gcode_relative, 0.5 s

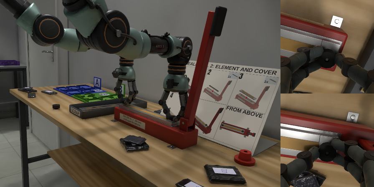R 617 -143 87, 0 0 -100, 22 -97 0, 16, tips 0 -19 145, 12 14 146, -12 14 146. L 617 134 88, 0 0 -100, -22 98 0, 16, tips 0 18 145, 12 -14 146, -12 -16 146. Base. Camera -8 -686 324, 64 74 -19, 76 -65 4

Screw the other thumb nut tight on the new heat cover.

T1 G91 G1 X0.1 Y-0.9 Z0.0 A-0.2 B0.1 C-60.2 S0.9
T2 G91 G1 X0.4 Y0.0 Z0.6 A-0.1 B-0.3 C-60.0 S1.1
